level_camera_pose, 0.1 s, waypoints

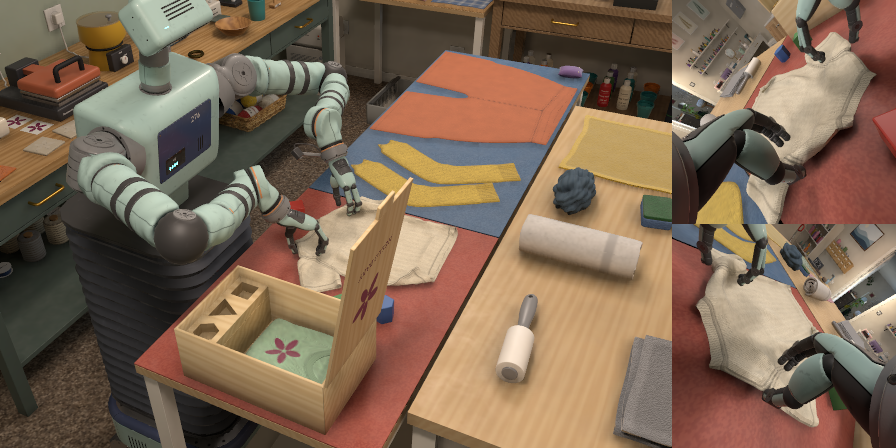R -90 971 1264, 3 100 0, 100 -3 -4, 38, tips 13 14 104, 18 65 105, 4 65 105. L -5 971 1427, 2 100 -3, -56 3 83, 39, tips 13 -13 105, 18 -64 105, 4 -65 105. Base. Camera 1004, -2 58 81, 100 3 0
R478743566503600500600497496038t500500500i500500500m500500500 L499743607502600497444503583039t500500500i500500500m500500500 B500500500

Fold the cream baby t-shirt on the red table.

R478735565504600500600496504038i501500500 L500735608502600497452503587039t500500499i500499500 B500500501
